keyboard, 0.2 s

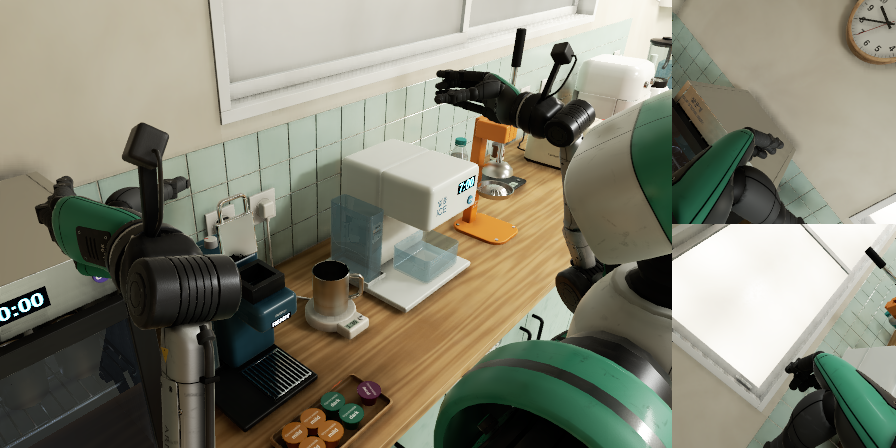R 185 241 934, -98 2 18, 18 -9 98, 92, tips 15 -12 123, 19 105 124, 4 84 123, -13 90 122, -28 98 105. L -221 237 509, -4 10 99, 100 -3 4, 96, tips 15 12 123, 21 -106 124, 4 -106 125, -13 -107 122, -28 -104 102. Camera 1694, 0 48 88, 100 0 0

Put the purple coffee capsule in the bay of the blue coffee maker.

R> x21 index -1 0 0 middle 2 -19 -32 ring 3 -26 -46 little 5 -44 -36
